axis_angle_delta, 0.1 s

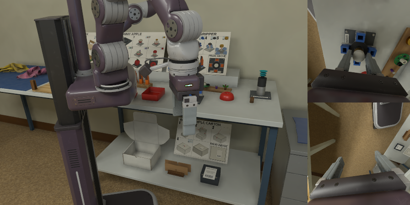R 238 -500 280, 0 0 -100, 0 100 0, 94. L 493 269 101, 0 0 -100, 56 83 0, 44. Base. Camera 102 -1018 557, 11 91 -39, 99 -14 -5

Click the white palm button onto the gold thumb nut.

right position: 0.0 0.0 0.0
left position: 0.0 0.0 0.2; rotation: 0.90 -0.40 -0.15 0.1; gripper: 4.9
base: 0.0 0.0 0.0
